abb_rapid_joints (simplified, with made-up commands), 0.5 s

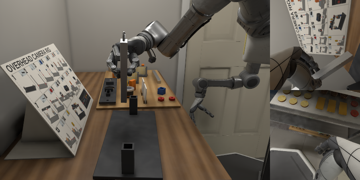R joints 2 14 -33 97 -155 87 -162, 299 -20 556, -62 1 -78, 73 36 -58, 104, tips 9 -10 133, 25 112 135, 7 113 135, -11 113 131. L joints 42 110 -76 129 25 -98 62, 377 711 1014, -49 76 -43, -83 -55 -4, 15, tips 16 -33 134, 26 -64 136, 6 -64 135, -11 -46 60. Torso joints 671. Base. Camera 7 1220 1177, 51 -79 -33, -84 -54 0
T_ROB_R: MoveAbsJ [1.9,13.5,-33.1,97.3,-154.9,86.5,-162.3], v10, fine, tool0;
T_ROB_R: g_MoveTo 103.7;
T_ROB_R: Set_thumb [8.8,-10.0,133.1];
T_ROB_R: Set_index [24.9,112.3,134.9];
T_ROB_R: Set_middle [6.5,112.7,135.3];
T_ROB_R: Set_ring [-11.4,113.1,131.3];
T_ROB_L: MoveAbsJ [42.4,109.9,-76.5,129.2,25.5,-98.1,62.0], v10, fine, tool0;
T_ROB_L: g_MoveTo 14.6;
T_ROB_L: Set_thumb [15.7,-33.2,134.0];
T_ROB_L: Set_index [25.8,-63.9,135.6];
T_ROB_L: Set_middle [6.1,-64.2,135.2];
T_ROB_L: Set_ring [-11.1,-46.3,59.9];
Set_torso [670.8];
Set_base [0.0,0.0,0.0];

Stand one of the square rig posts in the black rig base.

T_ROB_R: Set_thumb [8.8,-9.9,133.1];
T_ROB_R: Set_index [24.9,112.2,134.9];
T_ROB_R: Set_ring [-11.4,113.0,131.4];
T_ROB_L: MoveAbsJ [31.0,115.9,-84.7,121.5,8.3,-92.5,64.0], v300, fine, tool0;
T_ROB_L: g_MoveTo 0.1;
T_ROB_L: Set_thumb [15.7,-54.2,127.0];
T_ROB_L: Set_index [23.6,-53.0,131.5];
T_ROB_L: Set_middle [5.7,-54.7,131.1];
T_ROB_L: Set_ring [-11.1,-46.1,60.2];
